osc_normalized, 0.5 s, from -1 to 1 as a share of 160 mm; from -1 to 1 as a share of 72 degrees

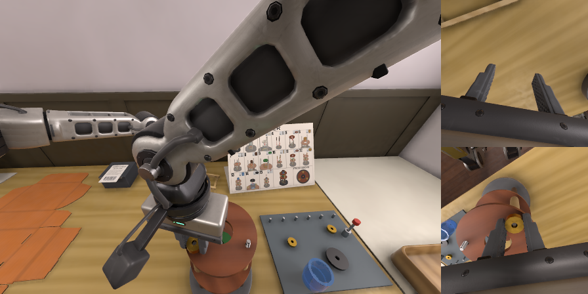R 244 94 258, 1 0 -100, 2 100 0, 26. L 480 320 161, 0 0 -100, -50 -87 0, 58. Base. Camera 127 19 550, 82 18 -54, 21 -98 0

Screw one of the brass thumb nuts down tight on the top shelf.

[0.001, -0.001, -0.002, -0.001, -0.003, 0.386, 0.25, 0.000, 0.000, 0.000, 0.000, 0.000, 0.000, -0.05, 0.000, 0.000, 0.000]
